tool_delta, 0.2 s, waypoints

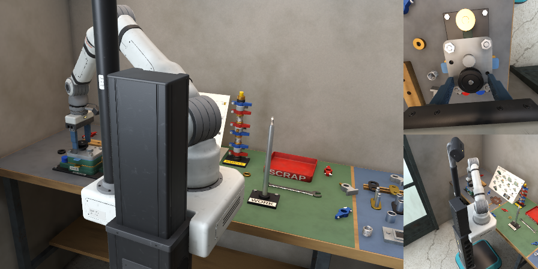R -451 544 1322, -1 100 0, -34 0 -94, 66. Base. Camera 1459, 1 35 94, 100 -3 0

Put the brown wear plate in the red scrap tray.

R501500487499501499535 B500500500
